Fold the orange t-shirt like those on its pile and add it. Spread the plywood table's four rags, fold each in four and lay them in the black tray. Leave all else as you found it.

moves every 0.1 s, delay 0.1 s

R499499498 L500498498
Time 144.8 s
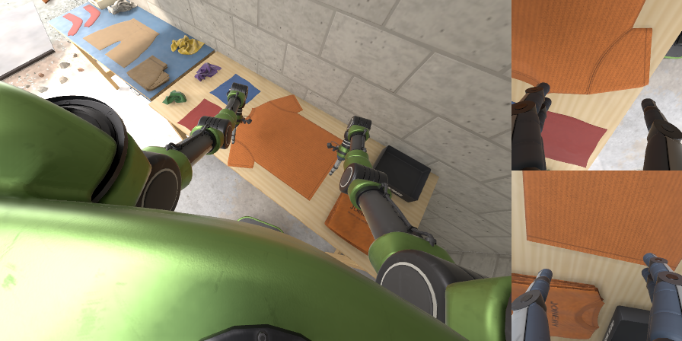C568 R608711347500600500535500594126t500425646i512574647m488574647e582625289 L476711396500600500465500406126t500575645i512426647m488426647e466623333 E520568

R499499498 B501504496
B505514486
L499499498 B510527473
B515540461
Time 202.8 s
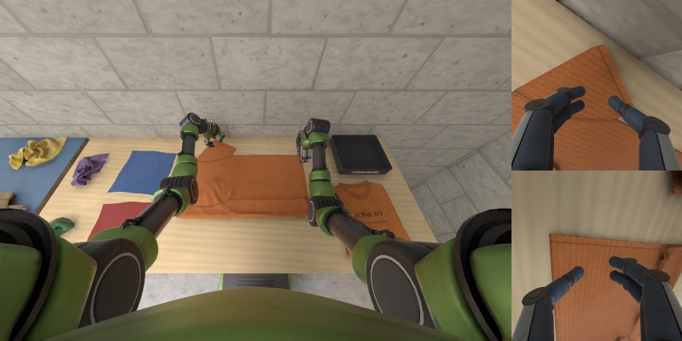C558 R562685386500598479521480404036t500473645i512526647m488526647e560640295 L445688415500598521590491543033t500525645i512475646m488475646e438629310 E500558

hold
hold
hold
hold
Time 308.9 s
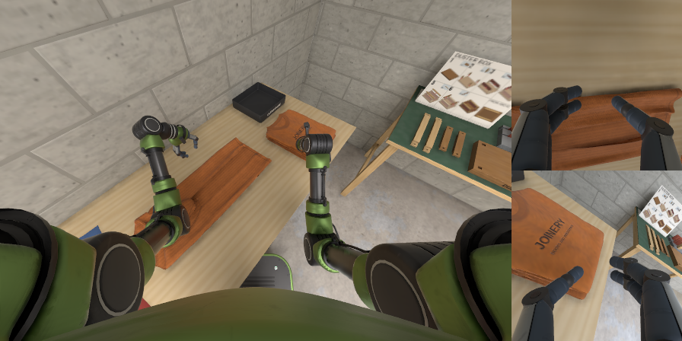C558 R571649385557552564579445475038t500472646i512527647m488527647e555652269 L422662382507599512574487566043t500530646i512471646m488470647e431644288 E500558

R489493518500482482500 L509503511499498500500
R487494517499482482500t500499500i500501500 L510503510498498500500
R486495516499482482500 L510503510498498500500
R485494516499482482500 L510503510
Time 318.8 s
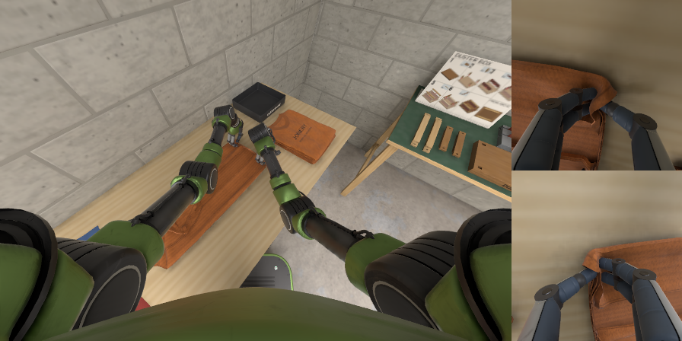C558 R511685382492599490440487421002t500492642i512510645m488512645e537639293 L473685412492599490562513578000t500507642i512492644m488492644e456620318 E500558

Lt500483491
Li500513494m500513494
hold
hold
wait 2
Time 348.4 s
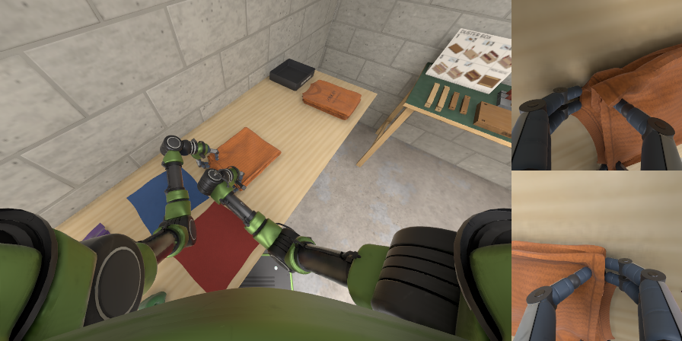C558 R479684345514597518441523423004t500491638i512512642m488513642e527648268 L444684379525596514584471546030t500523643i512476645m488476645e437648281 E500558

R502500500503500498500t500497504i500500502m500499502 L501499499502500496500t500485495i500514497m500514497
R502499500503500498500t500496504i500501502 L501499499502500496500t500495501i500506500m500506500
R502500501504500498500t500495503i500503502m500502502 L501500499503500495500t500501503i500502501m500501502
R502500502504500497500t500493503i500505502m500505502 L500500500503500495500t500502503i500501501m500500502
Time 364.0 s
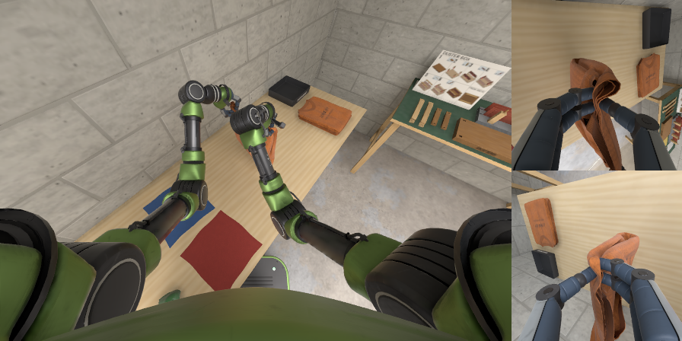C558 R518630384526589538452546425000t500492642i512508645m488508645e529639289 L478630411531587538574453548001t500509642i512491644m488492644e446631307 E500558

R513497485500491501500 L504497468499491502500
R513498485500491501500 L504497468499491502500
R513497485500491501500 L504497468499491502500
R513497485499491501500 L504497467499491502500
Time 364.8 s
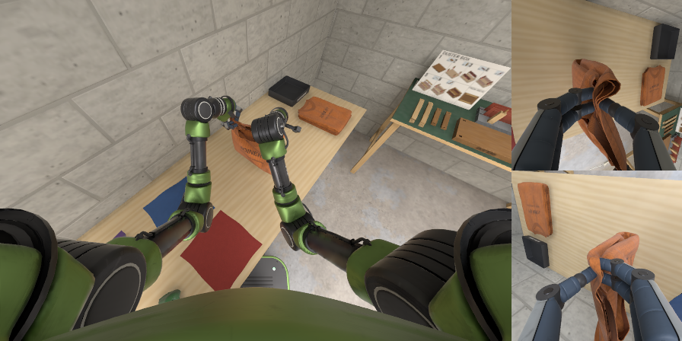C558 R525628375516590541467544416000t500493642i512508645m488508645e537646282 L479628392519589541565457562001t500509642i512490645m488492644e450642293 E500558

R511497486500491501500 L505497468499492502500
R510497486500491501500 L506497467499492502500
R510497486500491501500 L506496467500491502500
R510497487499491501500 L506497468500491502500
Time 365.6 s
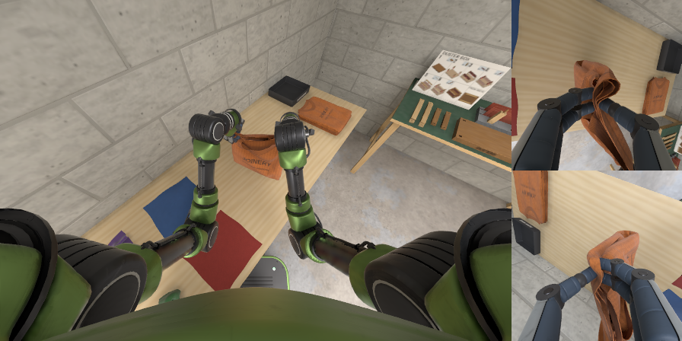C558 R531627368506591542483542411000t500493642i512508645m488508645e544649276 L483627373507590543554460574001t500509642i512490645m488491644e454648281 E500558

R508497487500492501500 L507497469499492502500
R507498488500493501500 L506497473499493502500
R505498491500494501500 L505497478499494502500
R503498494 L503498486
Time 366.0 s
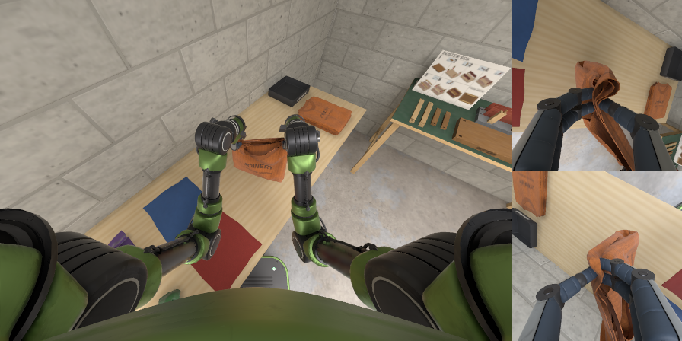C558 R533626364501591542490542410000t500493642i512508645m488508645e547651274 L484626364502591542549462579001t500509642i512490645m488491644e456650276 E500558

hold
hold
hold
hold
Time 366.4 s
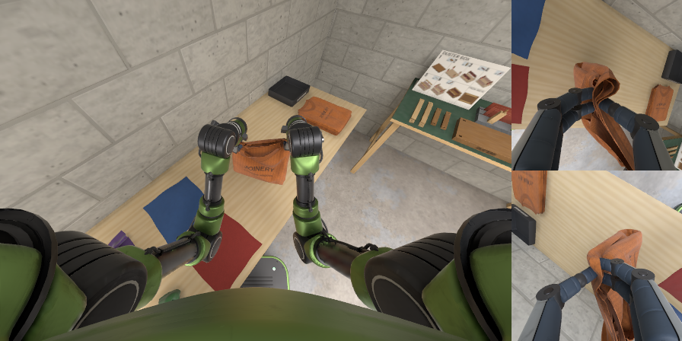C558 R534626364500591542492542410000t500493642i512508645m488508645e547651273 L485626361500591542547463580001t500509642i512490645m488491644e457650275 E500558

hold
hold
hold
R499500498
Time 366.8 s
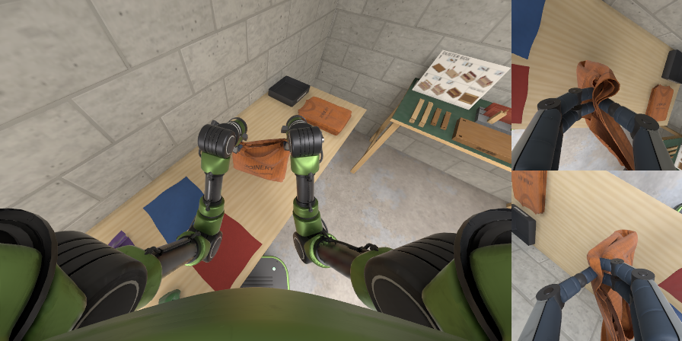C558 R534626363500591542492542410000t500493642i512508645m488508645e547651273 L485626361500591542547463580001t500509642i512490645m488491644e457650275 E500558

hold
hold
hold
R500499499
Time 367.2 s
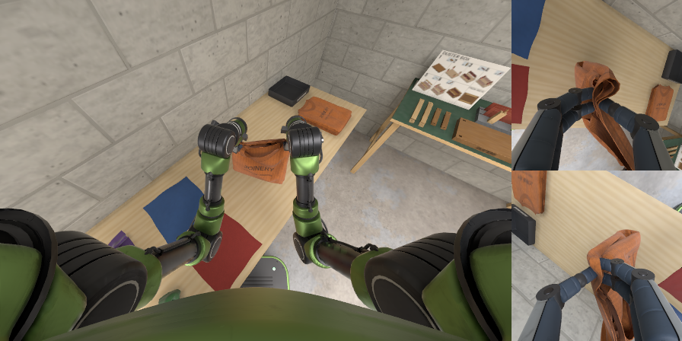C558 R534626363500591542492542410000t500493642i512508645m488508645e547651272 L485626361500591542547463580001t500509642i512490645m488491644e457650275 E500558

hold
hold
hold
hold
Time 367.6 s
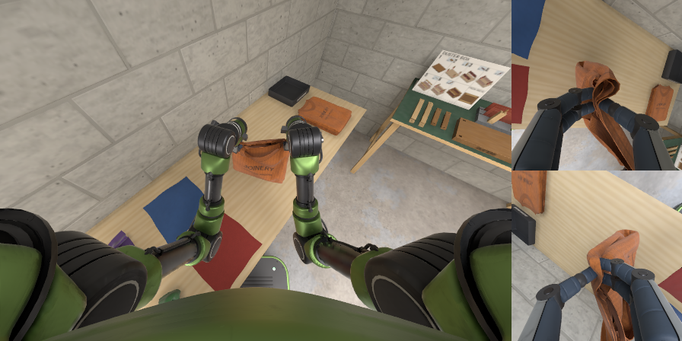C558 R534626363500591542492542410000t500493642i512508645m488508645e547651273 L485626361500591542547463580001t500509642i512490645m488491644e457650275 E500558

B500499501
B501496502
B501492503
B501488504
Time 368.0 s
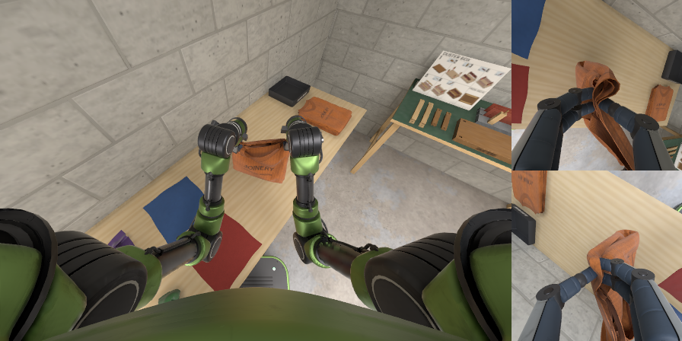C558 R534626363500591542492542410000t500493642i512508645m488508645e548651273 L485626361500591542547463580001t500509642i512490645m488491644e458650275 E500558

B502484506
B503481507
B503478508
B504474510
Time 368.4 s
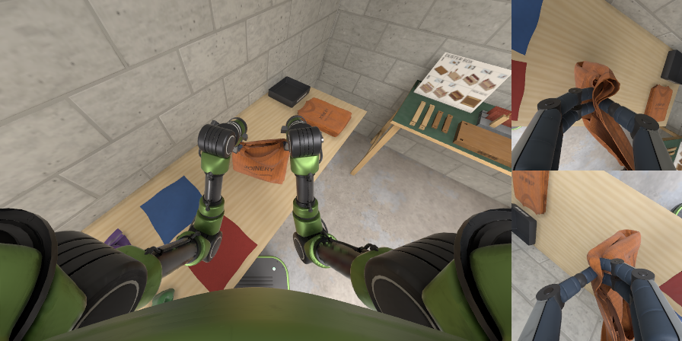C558 R534626363500591542492542410000t500493642i512508645m488508645e548651273 L485626361500591542547463580001t500509642i512490645m488491644e458650275 E500558

B505470512
B505467513
B505465513
B505461515
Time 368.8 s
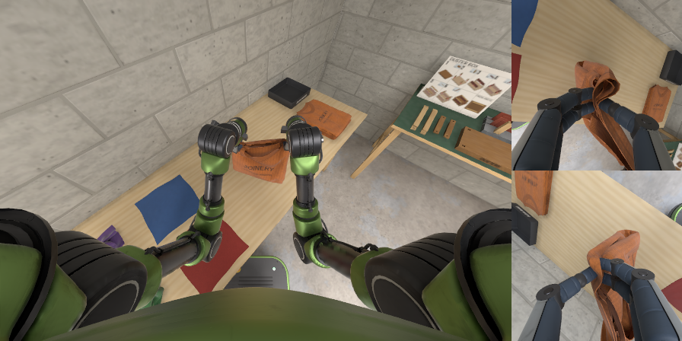C558 R534626363500591542492542410000t500493642i512508645m488508645e546651272 L485626361500591542547463580001t500509642i512490645m488491644e456650275 E500558

B506458516
B507455518
B508452518
B508449520
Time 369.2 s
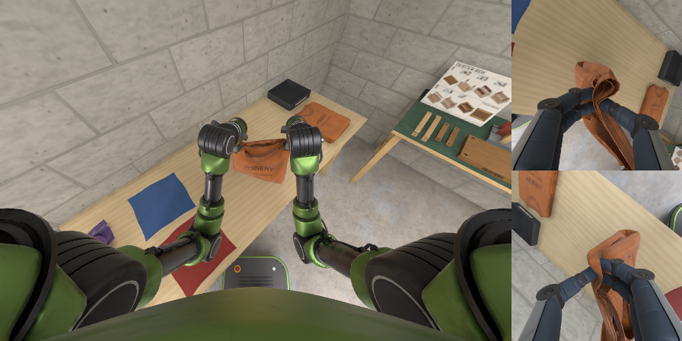C558 R534626364500591542492542410000t500493642i512508645m488508645e546651272 L485626361500591542547463580001t500509642i512490645m488491644e456650275 E500558

B508447521
B508445522
B509442522
B509440523
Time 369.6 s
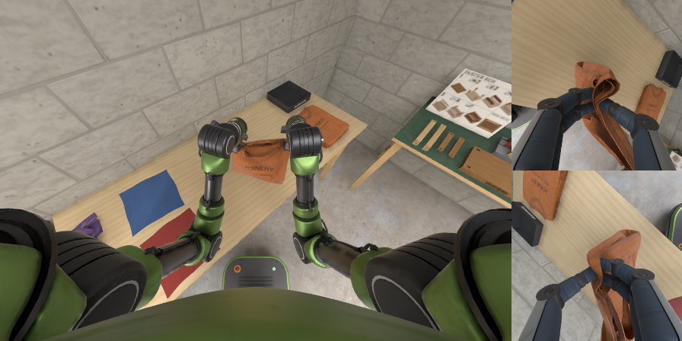C558 R534626363500591542492542410000t500493642i512508645m488508645e545651272 L485626361500591542547463580001t500509642i512490645m488491644e455650275 E500558

B510438524
B510436525
B511434525
B511432526
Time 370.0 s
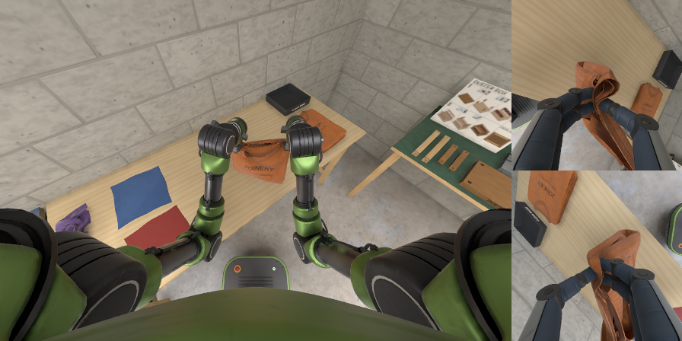C558 R534626364500591542492542410000t500493642i512508645m488508645e545651272 L485626361500591542547463580001t500509642i512490645m488491644e455650275 E500558

B511431526
B511430527
B511429528
B511428528
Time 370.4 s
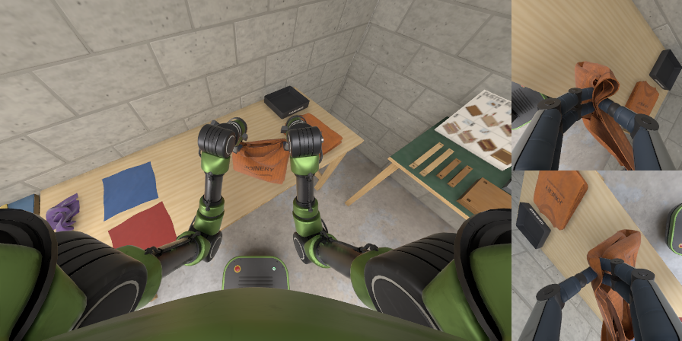C558 R534626364500591542492542410000t500493642i512508645m488508645e544651272 L485626361500591542547463580001t500509642i512490645m488491644e454650275 E500558

B512427528
B512427528
B512427529
B512426529
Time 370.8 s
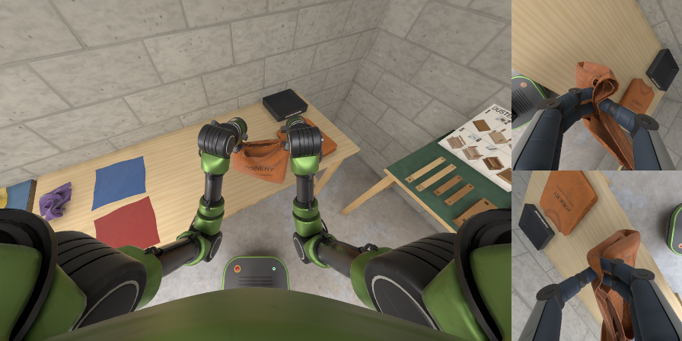C558 R534626364500591542492542410000t500493642i512508645m488508645e544651272 L485626362500591542547463580001t500509642i512490645m488491644e454650275 E500558

B512426529
B512426528
Lt500484492 B512427528
B511427528
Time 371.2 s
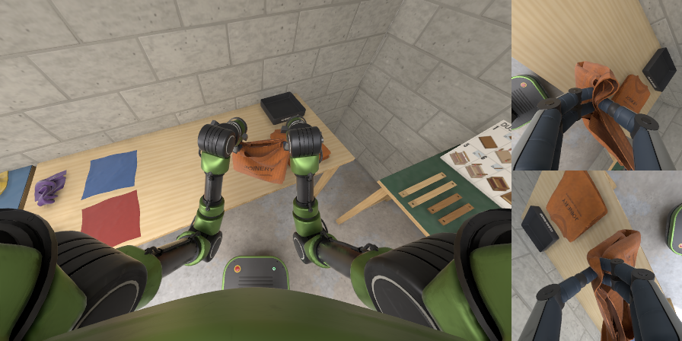C558 R534626364500591542492542410000t500493642i512508645m488508645e547651273 L485626361500591542547463580001t500508642i512490645m488491644e457650275 E500558

B511428528
B511429527
B512430527
Li500515493 B511431527
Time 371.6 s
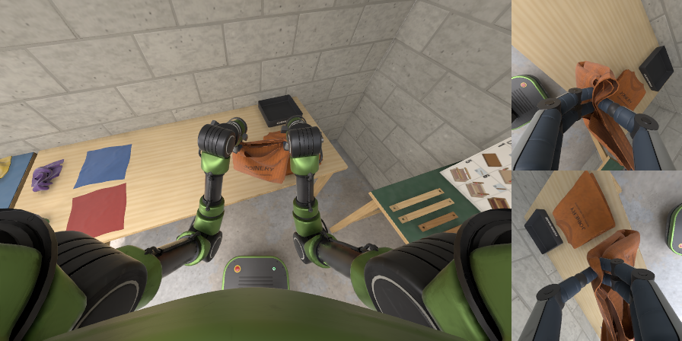C558 R533626364500591542492542410000t500493642i512508645m488508645e547651273 L485626361500591542547463580000t500508642i512490645m488491644e457650275 E500558

B511433526
Lm500514494 B510434525
B510436525
Lt500484492 B510438525
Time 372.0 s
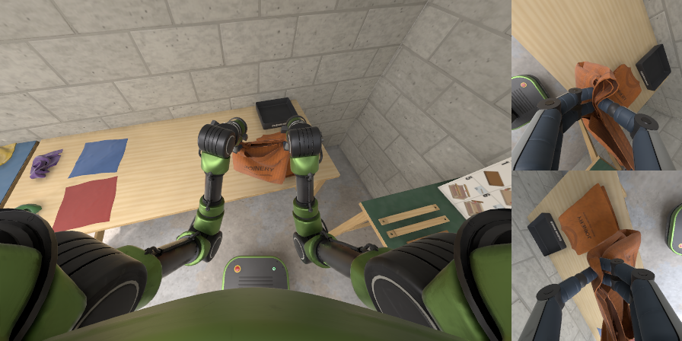C558 R533626363500591542492542410000t500493642i512508645m488508645e544651272 L485626361500591542547463580000t500508642i512490645m488491644e454650275 E500558

B510440523
B509442522
B508444522
B508447521
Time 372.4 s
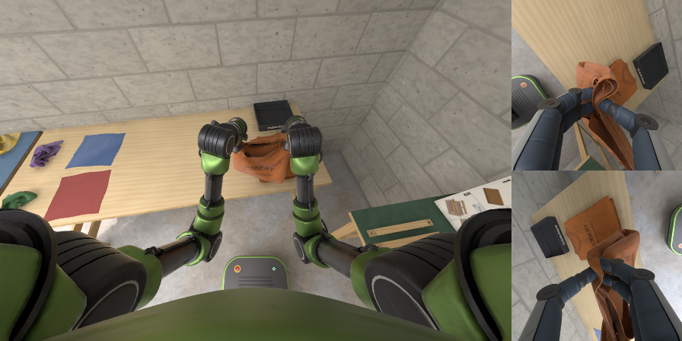C558 R533626363500591542492542410000t500493642i512508645m488508645e545651272 L485626361500591542547463580000t500508642i512490645m488491644e454650275 E500558

B508449519
B507452518
B507455518
B506458517
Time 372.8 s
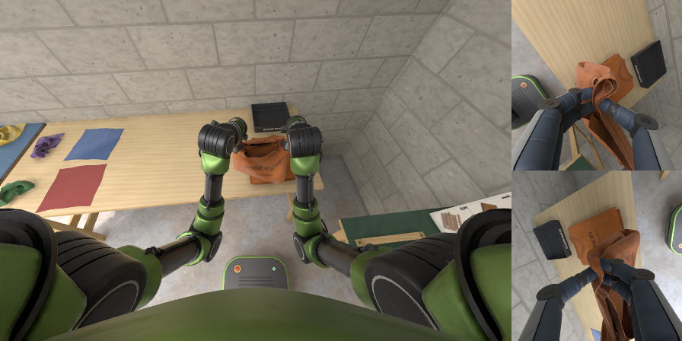C558 R533626363500591542492542410000t500493642i512508645m488508645e547651273 L485626361500591542547463580000t500508642i512490645m488491645e457650275 E500558

B506461515
B505464513
B505468512
B504471512
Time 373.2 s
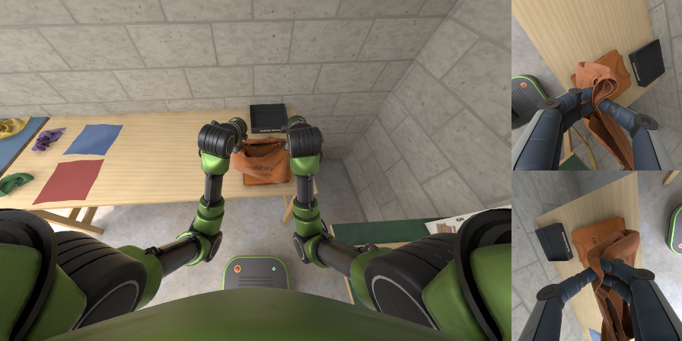C558 R533626363500591542492542410000t500493642i512508645m488508645e545651272 L485626361500591542547463580000t500508642i512490645m488491645e455650275 E500558

B504474510
B503477509
B503481507
B502485506
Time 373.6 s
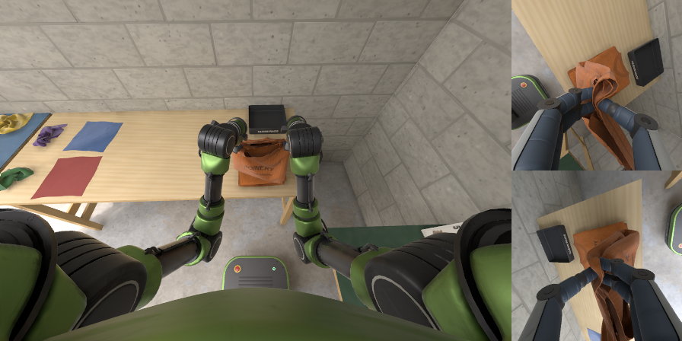C558 R533626363500591542492542410000t500493642i512508645m488508645e547651272 L485626361500591542547463580000t500508642i512490645m488491645e457650275 E500558

B502488504
B501492503
B501496502
hold
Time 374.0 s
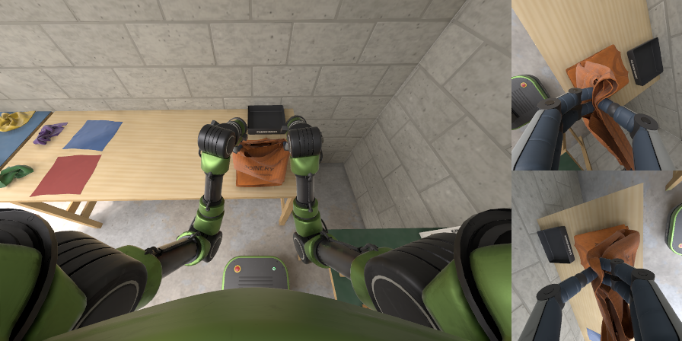C558 R533626363499591542492542410000t500493642i512508645m488508645e547651272 L485626361500591542547463580000t500508642i512490645m488491645e457650275 E500558

hold
hold
hold
hold
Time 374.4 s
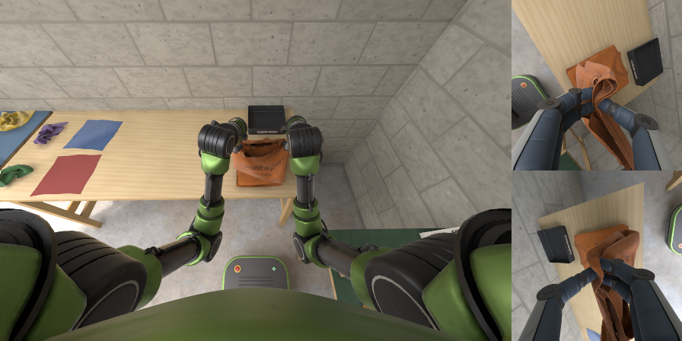C558 R534626363500591542492542410000t500493642i512508645m488508645e548651273 L485626361500591542547463580000t500508642i512490645m488491645e458650275 E500558

hold
hold
hold
hold
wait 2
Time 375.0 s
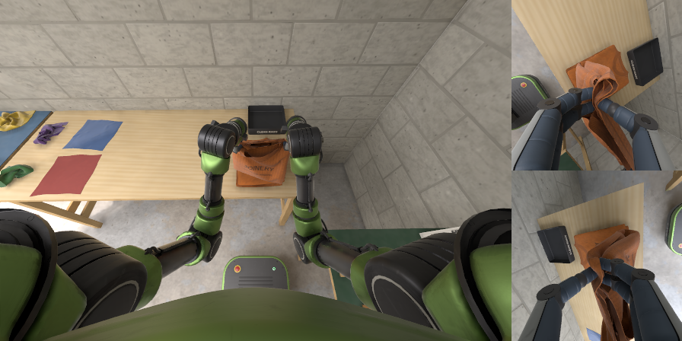C558 R534626363500591542492542410000t500493642i512508645m488508645e548651273 L485626361500591542547463580000t500508642i512490645m488491645e457650275 E500558

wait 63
R500501501 L501501497
R501503503499500500500 L501503495
R501505507499499500500 L503505492
R502507509498499499500 L504507490
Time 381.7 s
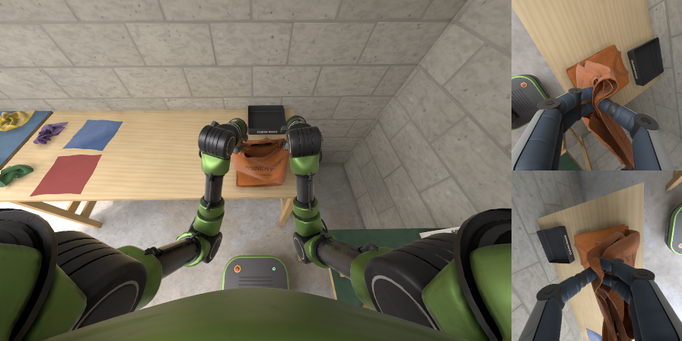C558 R534627364500591542492542409000t500493642i512508645m488508645e548651273 L485627361500591542547463580000t500508642i512490645m488491645e457650274 E500558

R502508511498498499500 L505508488499500500500
R501509512 L505509487
R500509513498498500500 L506509487
R500509512498499500500 L506509488
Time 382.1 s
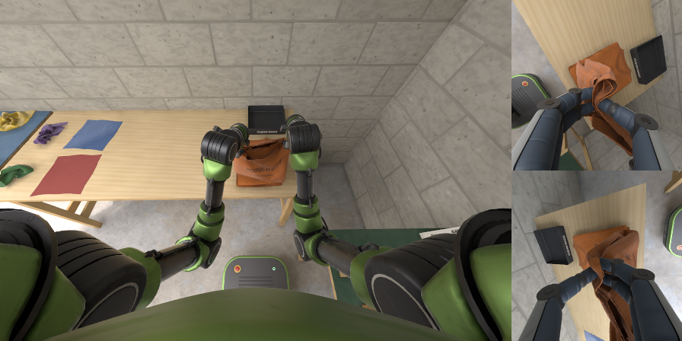C558 R534630368500592540494540408000t500493642i512508645m488508645e548650274 L487630357500591541547464580000t500508642i512490645m488491645e457651271 E500558

R500507511498499499500 L506509489
R500506508 L505507491
hold
hold
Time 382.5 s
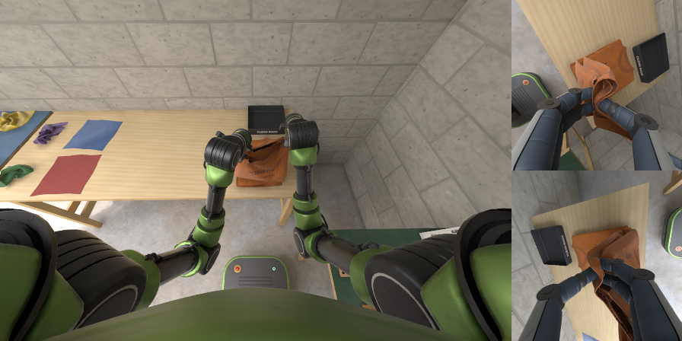C558 R534633372500593538495538407000t500494642i512508645m488508645e548650276 L489632355500591541547464580000t500508642i512490645m488491645e456653266 E500558

R500500500
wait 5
L499499498
hold
hold
hold
hold
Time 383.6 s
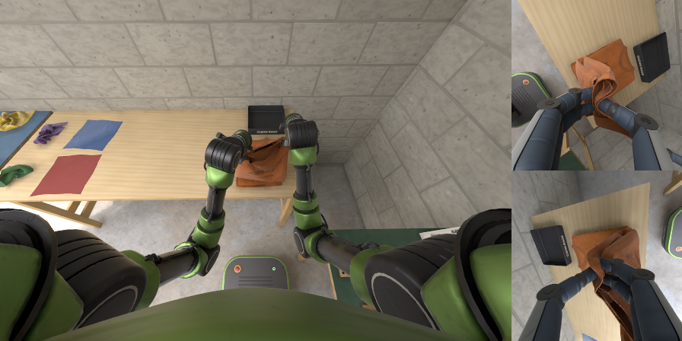C558 R534633372500593538495538407000t500494642i512508645m488508645e548650276 L489633354500591541547464580000t500508642i512490645m488491645e456653266 E500558

hold
R501500496 L501500496500501501500
R502500492 L502501492501501501500
R504502487501500500500 L503504487502501501500
R505503484 L504506482503501501500
R506505482502501501500 L505508480504502501500
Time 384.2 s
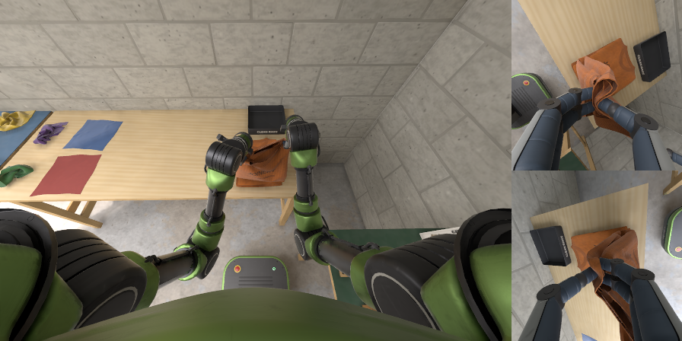C558 R535634369500592538495538408000t500494642i512508645m488508645e549651273 L490634351500591542549463579000t500508642i512490645m488491645e455654262 E500558

R505506482 L505510481504502501500
R504509486502501501500 L503514485504502501500
R502511491502501500500 L501518490
R501513495 L500520494502501500500
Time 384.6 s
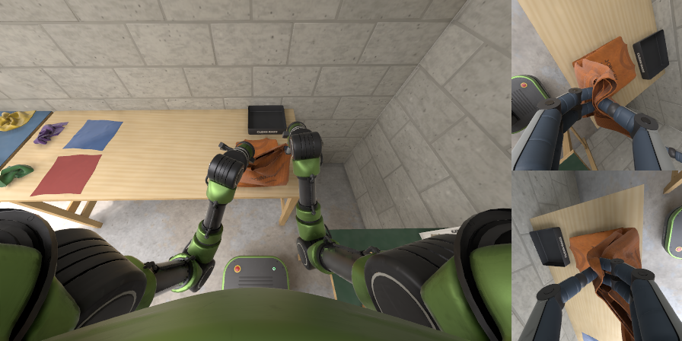C558 R536636365499592540494540409000t500494642i512508645m488508645e550653267 L491638347499589546551461577000t500508642i512490645m488492645e451655254 E500558

R500514498 L500521498
R500514500500500500500 L499519501500500500500
R500514501498500500500 L498516504498500500500
R500511504 L497511509497499500500
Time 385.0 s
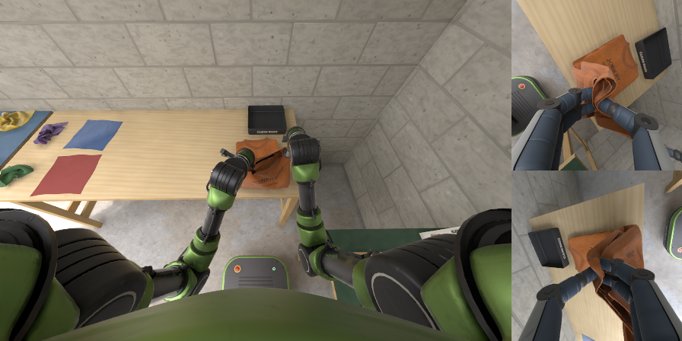C558 R536641365500592540494540409000t500494642i512508645m488508645e551654263 L491644347500589546551461577000t500508642i512490645m488492645e448656250 E500558

R500508506497499500500 L496507515496499500500
R499505508 L495503519496499500500
R499504509497499499500 L495502520496499500500
R499503509 L495501521496500499500
